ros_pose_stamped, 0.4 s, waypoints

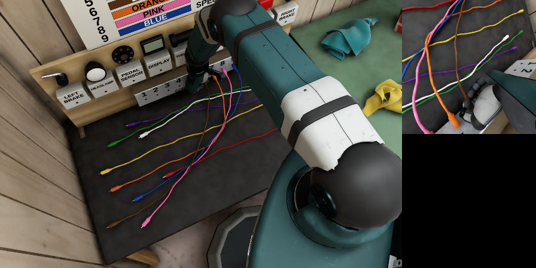R 470 -426 61, -16 -65 -74, 49 61 -63, 2, tips 18 34 107, 19 56 108, 7 46 62. Base. Camera 188 181 990, 21 -39 -90, -92 -39 -4
pose: {position: {x: 0.4702, y: -0.4257, z: 0.0614}, orientation: {x: 0.264, y: 0.896, z: -0.357, w: 0.019}}
gripper: {position: 0.0020}
thumb: {thumb_x: 0.0183, thumb_y: 0.0336, thumb_z: 0.1067}
index: {index_x: 0.0189, index_y: 0.0556, index_z: 0.1081}
middle: {middle_x: 0.0066, middle_y: 0.0457, middle_z: 0.0624}
base: {forward: 0.0000, left: 0.0000, turn_left: 0.000}

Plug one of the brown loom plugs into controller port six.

pose: {position: {x: 0.4734, y: -0.4287, z: 0.0580}, orientation: {x: 0.264, y: 0.894, z: -0.360, w: 0.022}}
gripper: {position: 0.0002}
thumb: {thumb_x: 0.0170, thumb_y: 0.0396, thumb_z: 0.1026}
index: {index_x: 0.0209, index_y: 0.0454, index_z: 0.1012}
middle: {middle_x: 0.0066, middle_y: 0.0457, middle_z: 0.0625}
base: {forward: 0.0002, left: 0.0000, turn_left: 0.000}
